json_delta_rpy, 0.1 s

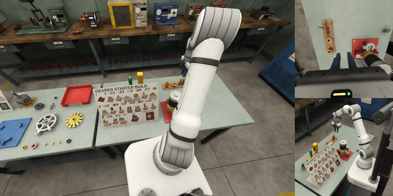R 533 -289 244, 0 1 -100, -100 6 0, 22. Base. Head -15 53. Camera -4 131 782, 58 -15 -80, -26 -97 0

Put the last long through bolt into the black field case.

{"arm": {"position": {"x": 17.1, "y": -18.7, "z": -7.1}, "rotation": {"roll": -0.1, "pitch": -0.1, "yaw": 0.6}}}
